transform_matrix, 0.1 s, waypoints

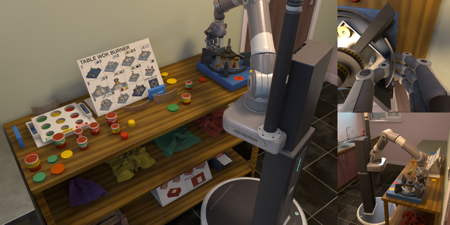R 593 -422 109, 12 -3 -99, 96 -27 12, 0, tips 0 -11 175, 30 7 177, 0 10 178, -30 7 177. Base. Camera -421 1128 1010, 54 -59 -60, -75 -65 -4
matrix: 0.268 0.956 0.120 0.593 0.963 -0.267 -0.032 -0.422 0.001 0.124 -0.992 0.109; gripper: 0.000; thumb: 0.000 -0.011 0.175; index: 0.030 0.007 0.177; middle: 0.000 0.010 0.178; ring: -0.030 0.007 0.177
base: 0.000 0.000 0.000

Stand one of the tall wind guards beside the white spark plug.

matrix: 0.269 0.956 0.119 0.592 0.963 -0.267 -0.032 -0.422 0.001 0.124 -0.992 0.108; index: 0.030 0.008 0.177
